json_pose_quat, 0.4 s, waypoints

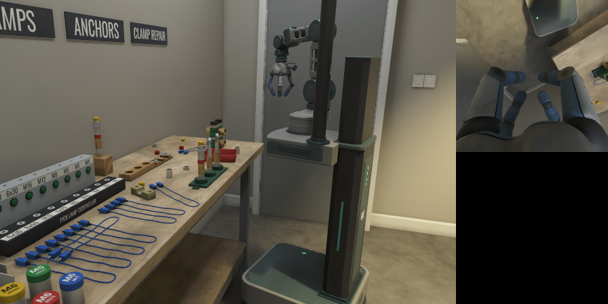R 324 -303 261, 0 0 -100, 90 44 0, 40, tips 0 -29 157, 29 0 157, 0 30 157, -29 0 157. Base. Camera -502 1503 452, 52 -82 -26, -84 -54 1
{"arm": {"position": [0.324, -0.303, 0.261], "rotation": [0.000, 0.529, 0.849, -0.002], "gripper": 0.040, "thumb": [0.000, -0.029, 0.157], "index": [0.029, 0.000, 0.157], "middle": [0.000, 0.030, 0.157], "ring": [-0.029, 0.000, 0.157]}, "base": [0.000, 0.000, 0.000]}

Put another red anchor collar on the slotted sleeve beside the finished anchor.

{"arm": {"rotation": [0.001, 0.529, 0.849, -0.001], "thumb": [0.000, -0.030, 0.157], "index": [0.030, 0.000, 0.157], "ring": [-0.030, 0.000, 0.157]}, "base": [0.023, 0.002, 0.145]}
